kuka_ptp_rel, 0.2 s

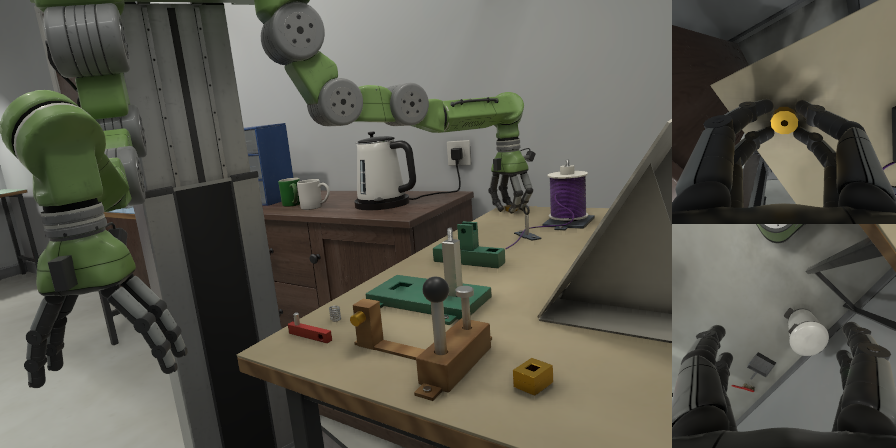R joints 17 -21 74 57 125 142 52, 461 -314 80, 0 0 -100, 57 82 0, 126, tips 18 -74 147, 18 74 147, -18 74 147, -18 -74 147. L joints 78 28 43 17 33 -106 127, 192 741 16, 0 0 -100, 99 -14 0, 24, tips 19 20 147, 18 -20 147, -18 -19 147, -18 20 147. Torso joints 702. Base. Camera 1053 -365 322, -82 52 -22, 55 82 -12

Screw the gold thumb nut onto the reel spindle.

L: GRIP(14.9)
L: SET_thumb({thumb_x 0.0, thumb_y -3.1, thumb_z 0.0})
L: SET_index({index_x 0.0, index_y 2.8, index_z 0.0})
L: SET_middle({middle_x 0.0, middle_y 2.8, middle_z 0.0})
L: SET_ring({ring_x 0.0, ring_y -2.8, ring_z 0.0})
